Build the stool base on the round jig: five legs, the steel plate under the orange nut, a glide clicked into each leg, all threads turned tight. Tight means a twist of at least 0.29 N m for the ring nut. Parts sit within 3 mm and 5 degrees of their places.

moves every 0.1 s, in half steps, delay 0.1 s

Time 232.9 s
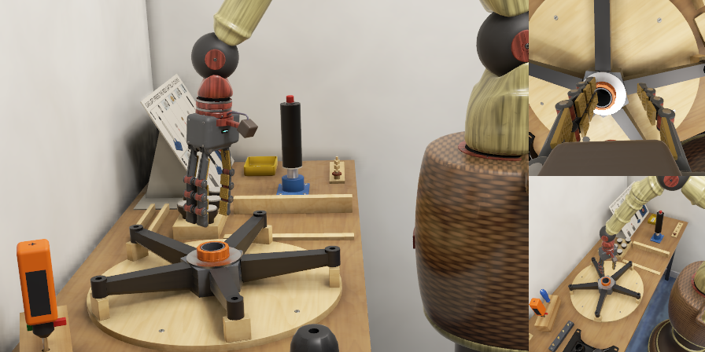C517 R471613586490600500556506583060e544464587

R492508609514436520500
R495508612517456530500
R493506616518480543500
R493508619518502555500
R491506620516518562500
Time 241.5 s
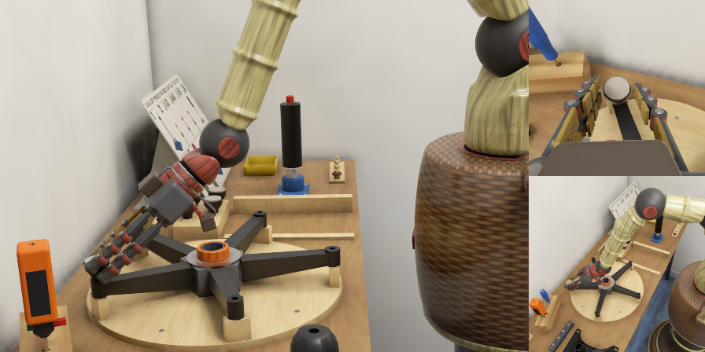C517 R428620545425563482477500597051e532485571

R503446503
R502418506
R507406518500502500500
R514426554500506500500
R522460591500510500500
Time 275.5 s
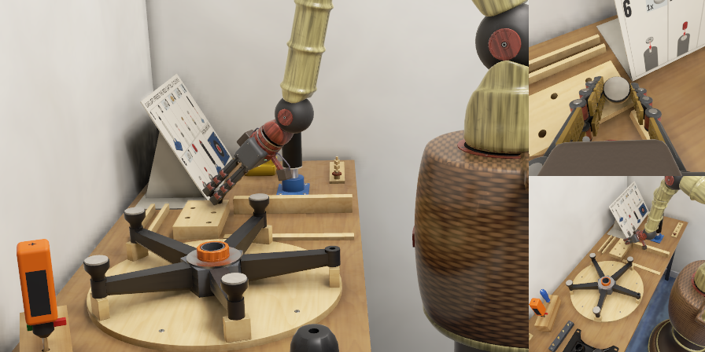C517 R469630674438569538552500585040e543484629

R502416499
R502396496500498500500
R508388485499492498500
R518392469500486500500
R535416439500472500500
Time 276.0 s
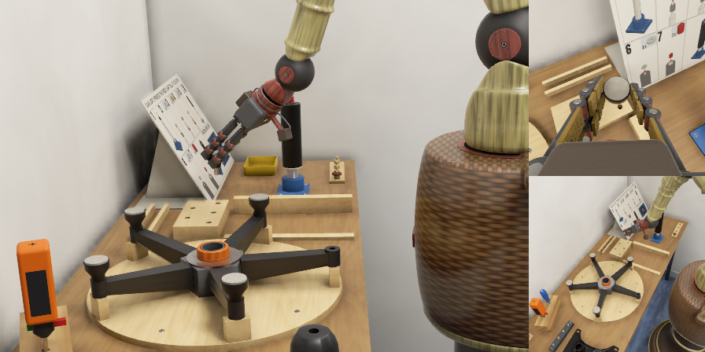C517 R470607672437569535549500587040e554468623

R547444410500458500500
R559478393500450500500
R562504382497446500500
R564520378497444500500
R565520379497442500500
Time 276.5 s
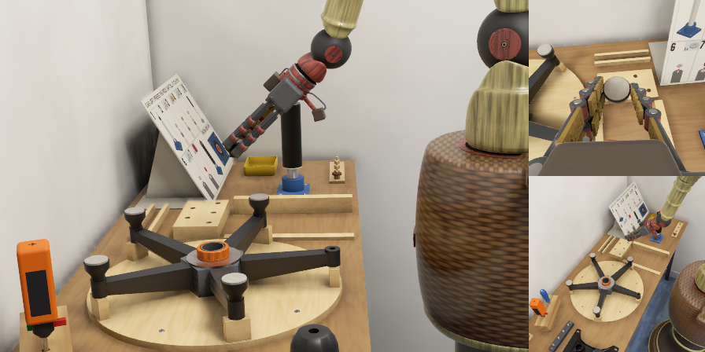C517 R484598646428569508511499599040e569456616

R567518378498442501500
R567516378498442501500
R569518377497442500500
R568518379497442500500
R568518379497442500500
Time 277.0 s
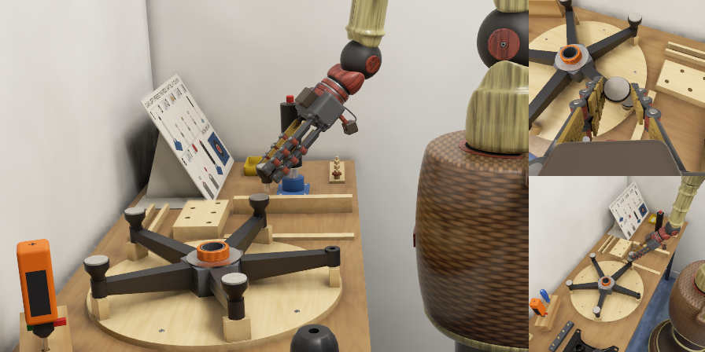C517 R500603613433569472460499592040e570455617

R568516379497442500500
R571518380500444500500
R570516381498444501500
R568516388497446500500
R559516403497452500500
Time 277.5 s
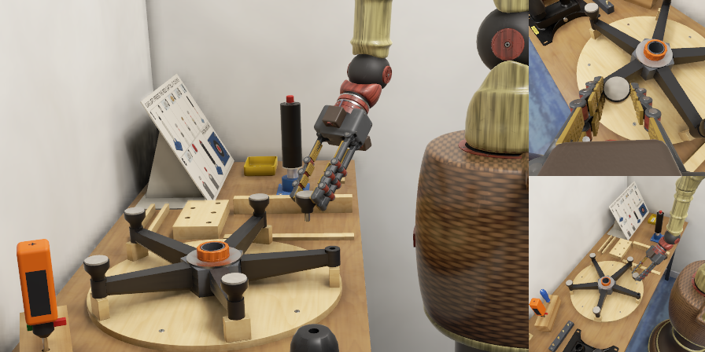C517 R519609579458569441418499557040e563458613

R543520433497466500500
R525524461497480500500
R513516484
R507504496500498500500
hold
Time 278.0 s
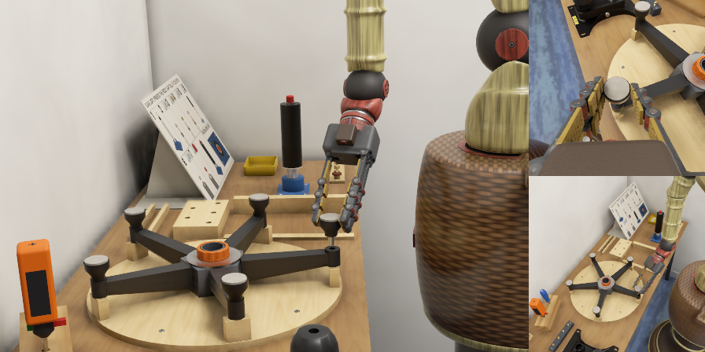C517 R524614569469568434409500542040e556463611

hold
hold
hold
hold
R503498503
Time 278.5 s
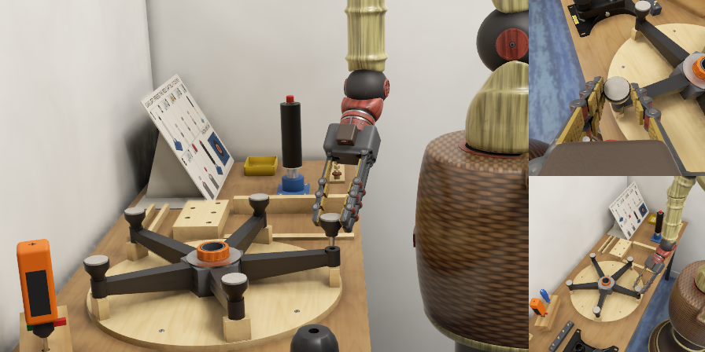C517 R524614569469569434409500542040e556462610

hold
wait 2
R503498503
R503502503
R503504503
R503506503
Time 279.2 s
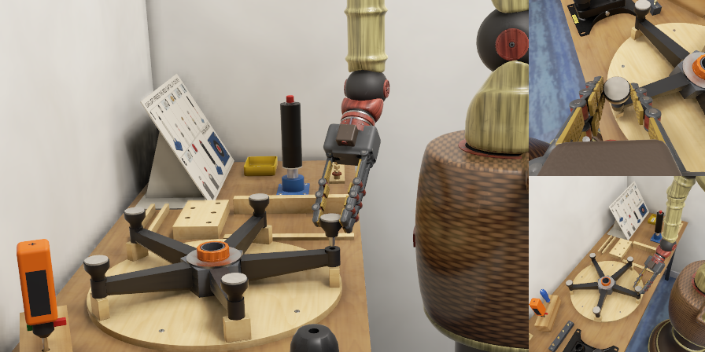C517 R525614569469569434409500542040e556463611

R503506500
R503508500
R503514500
R503522500
R501526502
